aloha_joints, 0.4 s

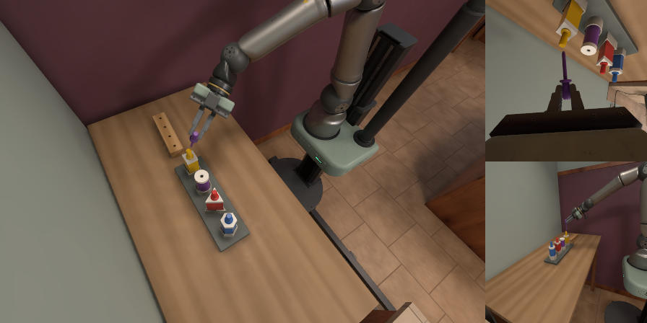R joints 22 6 5 115 -109 -34 63, 593 -42 258, 74 34 -58, -59 74 -32, 15. Torso joints 492. Base. Camera 731 346 788, -32 -40 -86, -84 54 6
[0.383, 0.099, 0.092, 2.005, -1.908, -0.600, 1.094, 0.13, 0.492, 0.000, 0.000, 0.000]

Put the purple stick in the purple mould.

[0.307, 0.140, 0.169, 2.095, -1.443, -0.412, 1.120, 0.00, 0.492, 0.000, 0.000, 0.000]
